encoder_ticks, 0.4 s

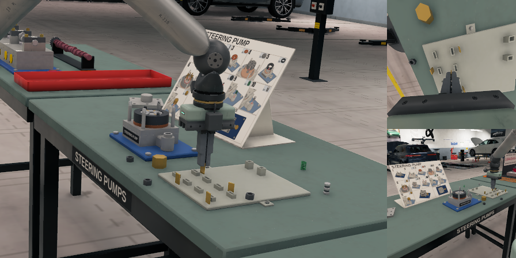R joints 43 39 17 92 -14 51 -103, 521 -294 53, 0 0 -100, 99 -15 1, 1. Torso joints 516. Base. Camera -196 -1389 460, 51 82 -25, 86 -51 7
2542,2488,2243,3096,1893,2628,877,1,516,0,0,2048

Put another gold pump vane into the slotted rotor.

2429,2408,2226,3176,1929,2624,1107,0,516,0,0,2048
